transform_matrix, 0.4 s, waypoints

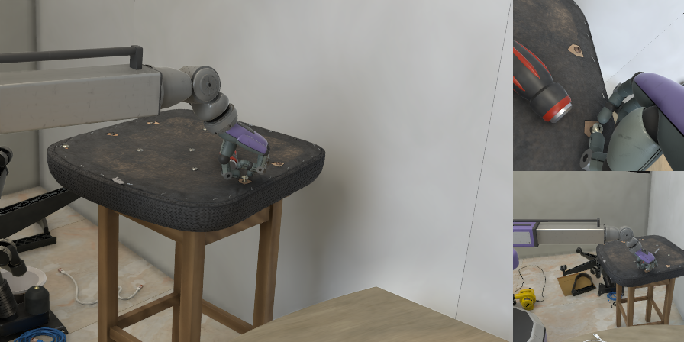R 554 728 203, -2 2 -100, 80 60 0, 0, tips 18 33 103, 19 62 104, 7 34 81, -9 30 74, -18 31 65. Camera 964 -712 783, -24 90 -35, 96 28 7
matrix: -0.601 0.799 -0.020 0.554 0.799 0.601 0.022 0.728 0.030 -0.002 -1.000 0.203; gripper: 0.000; thumb: 0.018 0.033 0.103; index: 0.019 0.062 0.104; middle: 0.007 0.034 0.081; ring: -0.009 0.030 0.074; little: -0.018 0.031 0.065

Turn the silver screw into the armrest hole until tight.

matrix: -0.990 -0.002 0.144 0.558 -0.001 1.000 0.002 0.730 -0.144 0.002 -0.990 0.203; gripper: 0.002; thumb: 0.018 0.032 0.104; index: 0.019 0.063 0.104; middle: 0.006 0.036 0.086; ring: -0.009 0.031 0.077; little: -0.018 0.032 0.070
